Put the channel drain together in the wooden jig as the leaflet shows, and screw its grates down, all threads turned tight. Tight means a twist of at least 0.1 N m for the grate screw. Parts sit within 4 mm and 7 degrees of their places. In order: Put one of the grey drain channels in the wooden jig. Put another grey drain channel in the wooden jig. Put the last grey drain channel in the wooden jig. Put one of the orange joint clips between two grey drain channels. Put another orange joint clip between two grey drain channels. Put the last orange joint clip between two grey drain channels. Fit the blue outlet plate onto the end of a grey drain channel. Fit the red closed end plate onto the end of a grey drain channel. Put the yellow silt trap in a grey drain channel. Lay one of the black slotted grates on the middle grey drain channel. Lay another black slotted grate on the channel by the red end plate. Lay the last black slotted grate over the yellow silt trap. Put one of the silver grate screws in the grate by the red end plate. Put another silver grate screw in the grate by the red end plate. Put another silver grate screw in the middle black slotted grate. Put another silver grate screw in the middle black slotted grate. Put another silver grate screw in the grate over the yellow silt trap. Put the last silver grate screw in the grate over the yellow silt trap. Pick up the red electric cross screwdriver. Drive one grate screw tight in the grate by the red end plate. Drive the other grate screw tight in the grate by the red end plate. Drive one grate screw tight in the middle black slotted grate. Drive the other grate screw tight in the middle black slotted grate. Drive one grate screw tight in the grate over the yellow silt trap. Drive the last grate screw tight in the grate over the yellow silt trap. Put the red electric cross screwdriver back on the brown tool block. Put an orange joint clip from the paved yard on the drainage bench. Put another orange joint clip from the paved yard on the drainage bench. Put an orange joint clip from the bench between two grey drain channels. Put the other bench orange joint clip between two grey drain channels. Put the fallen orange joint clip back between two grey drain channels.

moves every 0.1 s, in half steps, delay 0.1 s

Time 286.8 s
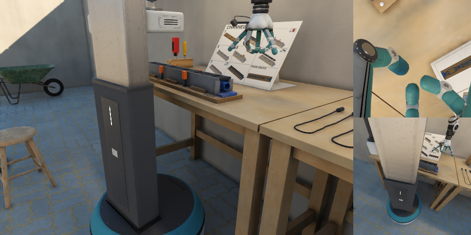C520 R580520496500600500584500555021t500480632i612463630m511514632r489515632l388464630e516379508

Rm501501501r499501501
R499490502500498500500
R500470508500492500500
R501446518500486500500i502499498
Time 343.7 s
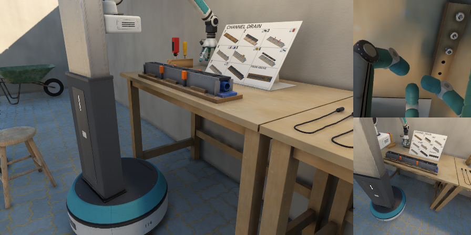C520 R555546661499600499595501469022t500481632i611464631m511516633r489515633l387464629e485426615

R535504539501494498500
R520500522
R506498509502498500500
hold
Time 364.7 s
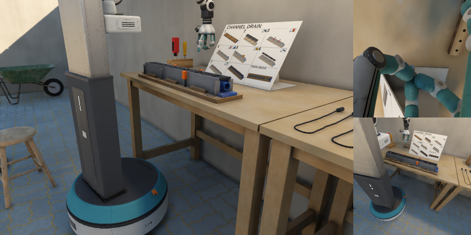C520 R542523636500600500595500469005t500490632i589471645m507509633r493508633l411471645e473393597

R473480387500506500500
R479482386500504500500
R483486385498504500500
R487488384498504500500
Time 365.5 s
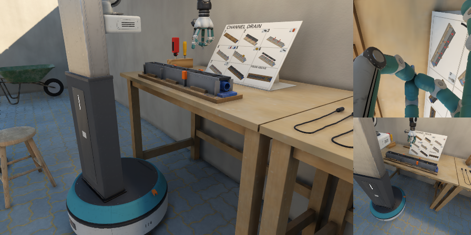C520 R534517584500600501593500464005t500490632i589471645m507509633r493508633l411471645e464379573

R485496384498498500500
R485496384
R483498385498496500500
R483500385
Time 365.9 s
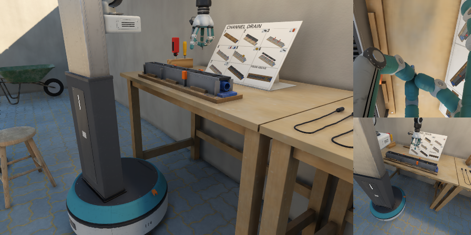C520 R530516558500600501594500466005t500490632i589471645m507509633r493508633l411471645e461377562

R483506385498496500500
R483512385498496500500
R483522387498496500500
R483532393498496500500
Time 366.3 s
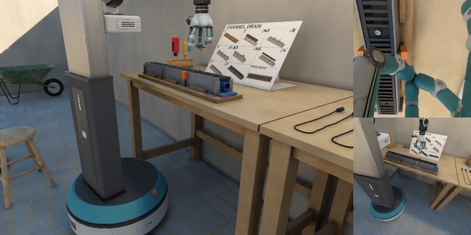C520 R527517535500600501595500468005t500490632i589471645m507509633r493508633l411471645e461378554

R484550411498496500500
R489564433
R495562464498498499500
R499550490
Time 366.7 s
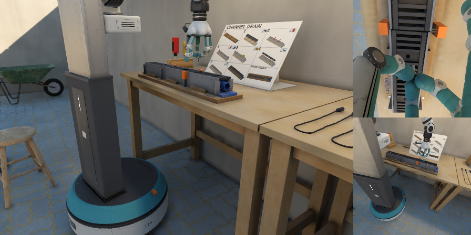C520 R523529513500600501596501471005t500490632i589471645m507509633r493509633l411471645e468387540

R499528502
R499508502498500500500
R499500504
hold
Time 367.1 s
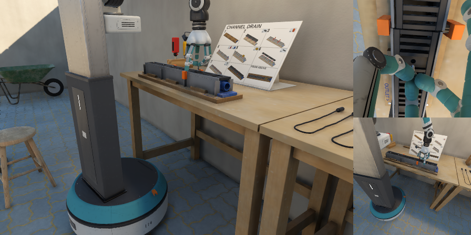C520 R523534512500600500596500472005t500490632i589471645m507509633r493509633l411471645e470388540

hold
hold
hold
R501500506
hold
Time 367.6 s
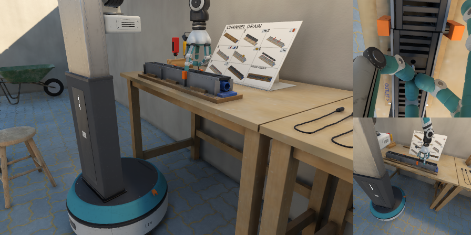C520 R523535513500600500596500471005t500490632i589471645m507509633r493509633l411471645e470388540

hold
hold
R500504502
R500508500
R500510502
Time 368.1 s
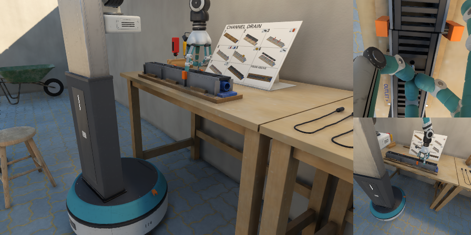C520 R523536513500600500596500471005t500490632i589471645m507509633r493509633l411471645e471389539

R500510502
R500508502
R500506502
R499506504
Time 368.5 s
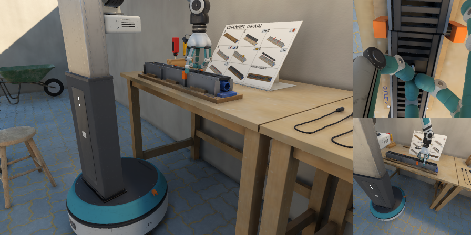C520 R523538512500600500596500471005t500490632i589471645m507509633r493509633l411471645e472390539

R499506504
R501504504
R503504503t500505497m495495495r506497496
R501504504
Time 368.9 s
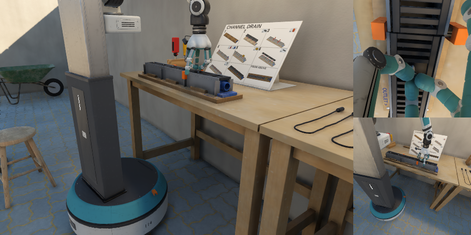C520 R523539513500600500596500471005t500490632i589471645m507509633r493509633l411471645e472391539

R501504504
hold
R500502502
hold
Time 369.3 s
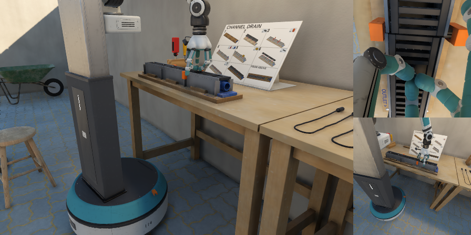C520 R523540513500600500596500471005t500490633i589471645m507509633r493509633l411471645e473392538

hold
hold
R499504502
R499506502
R499506504
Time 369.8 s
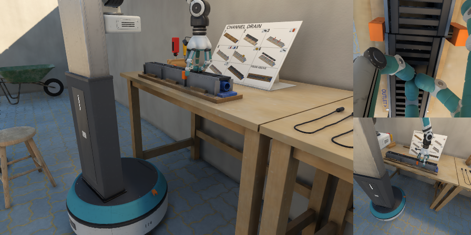C520 R523540513500600500596500471005t500490633i589471645m507509633r493509633l411471645e473392538

R501504504
hold
Rm496495496
hold
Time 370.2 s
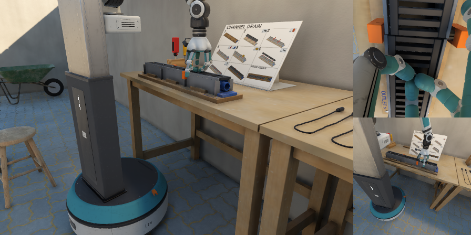C520 R523541513500600500596500471005t500490633i589471645m507509633r493509633l411471645e474393538

Rt500503497m497496497r505498497
Rt500503498m498497498r504499498
R499502502t500501499m499499499r501500499
Rt500499500m500501500r500501500
Rm500501500r499501500
R501500504t500498500r499501500
R501498504t500496500i507498497m501502500r498502500l493498497
R499496502t500494500i513496492m503505500r497505500l487496493
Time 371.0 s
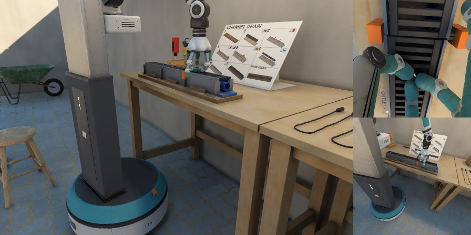C520 R523541513500600500596500471008t500488633i590471645m508510633r492510633l410471644e474393538

R499492502t500491500i513496492m505508500r495507500l483494490
R500488502t500492500i513496491r496507500l485495490
R500482502i510497493m503504500l489496491
R500478502i508497494r499502500l493498494
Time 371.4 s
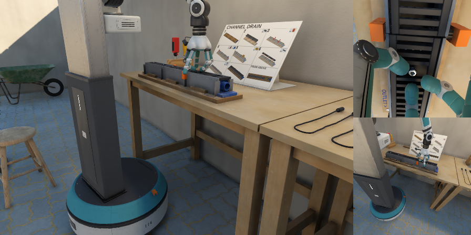C520 R523539513500600500596500471026t500479633i606466635m512517633r488517633l391465633e472391539

R501476504i506498495
R499478504
R499484502
R500490502l499499499
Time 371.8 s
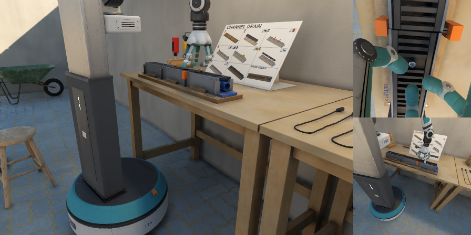C520 R523534513500600500596500471027t500478633i612464630m513517633r487517633l388464630e470388540

hold
Ri501500499
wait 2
Rm500500501
Rm503504503
hold
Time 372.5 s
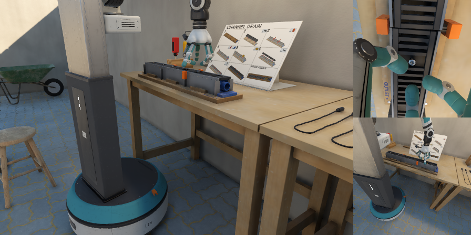C520 R523534513500600500596500471027t500478633i613464629m513518634r487517633l388463630e470388540

hold
Rm503504502
Rm503504502
Rm503504502
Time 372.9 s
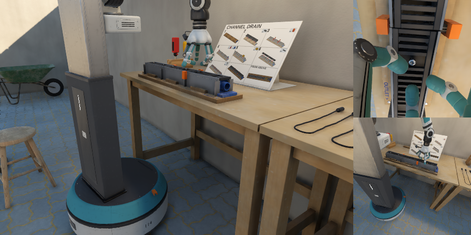C520 R523534513500600500596500471032t500478633i613464629m517523637r487517633l388463630e470388540

Rm503504502
Rm503504502
hold
Rm502502502
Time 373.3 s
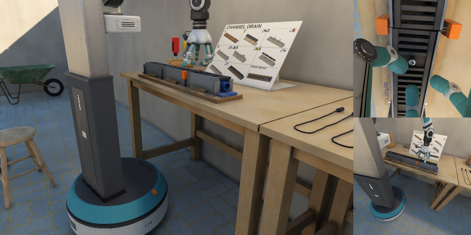C520 R523534513500600500596500471035t500478633i613464629m520528639r487517633l388463630e470388540

hold
R500500506m501502501
R502500522497492505500m501502501
R504500540494484508500
R506502556493476512500m501501501
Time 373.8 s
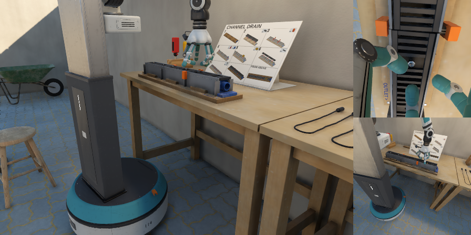C520 R523534516498600499597502476037t500478633i613464629m521529641r487517633l388463630e471388543

R506502564491474515500
R504502557493478514500m500501501
R502502541496482509500m500501501
R502500522499490504500
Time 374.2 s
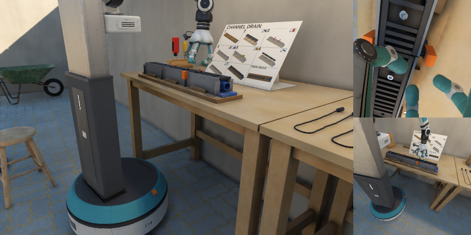C520 R524534527489599492599511492038t500478633i613464629m522531642r487517633l388463630e475389550

Rm501501501
Rm501501501
Rm501501501
R499502502498500500500m501501501
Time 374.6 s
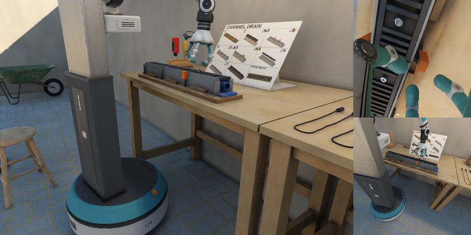C520 R525534529488599492599512495039t500478633i613464629m523532643r487517633l388463630e475389550

R499512502496500507500m501501501
R498520500493500512500m501501501
R500522498491500513500m501501501
R500518498490500511500m501501501
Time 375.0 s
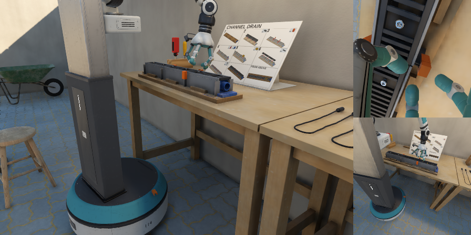C520 R524538528481597487598519495040t500478633i613464629m524533644r487517633l388463630e479393551

R498510500m501501501
Rm501501501
Rm501501501
R499500502m501501501
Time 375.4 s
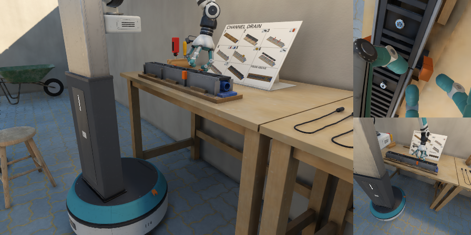C520 R524539528478596485598521494041t500478633i613464629m525535645r487517633l388463630e481395551

Rm501501501
Rm501501501
R499500502
R494500500
R491498498
R493498498
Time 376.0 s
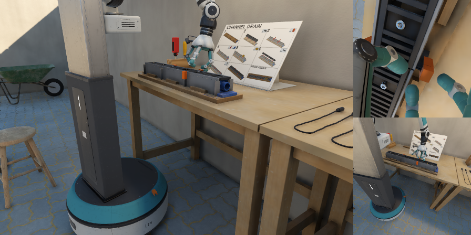C520 R523539528478596485598521494042t500478633i613464629m527536647r487517633l388463630e480394551

R493498498
R493498498
R493498498
R493498498
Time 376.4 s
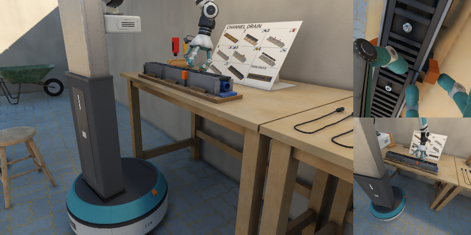C520 R522539527478596485598521494042t500478633i613464629m527536647r487517633l388463630e480394551

R491498498
R491498496m499500500
R493498498m498499500
hold
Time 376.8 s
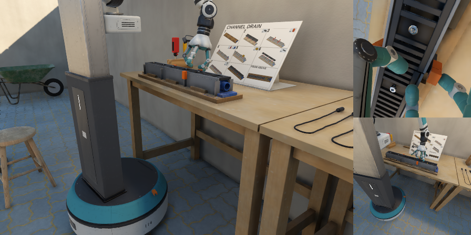C520 R520538525478597485598521494043t500478633i613464629m527537647r487517633l388463630e479393550

Rm497498500
R499500502499500502500m497497500
Rm496497499
R499500502500500500500m497497499
